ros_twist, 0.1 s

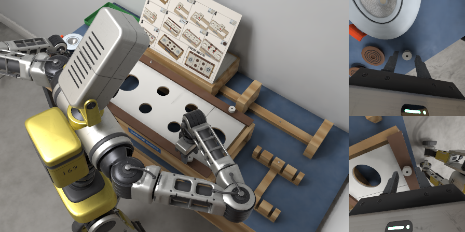R 318 -153 988, 0 0 -100, -97 -23 0, 45. L 124 479 878, 0 0 -100, -58 -81 0, 45. Base. Camera -150 -693 2208, 34 47 -81, 84 -55 3

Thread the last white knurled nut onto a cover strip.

right_twist: {linear: {x: 0.002, y: 0.002, z: -0.035}, angular: {x: 0.00, y: 0.00, z: 0.00}}
right_gripper: {position: 0.045}
left_twist: {linear: {x: 0.001, y: 0.002, z: -0.033}, angular: {x: 0.00, y: 0.00, z: 0.00}}
left_gripper: {position: 0.045}
cmd_vel: {linear: {x: 0.000, y: 0.000}, angular: {z: 0.00}}
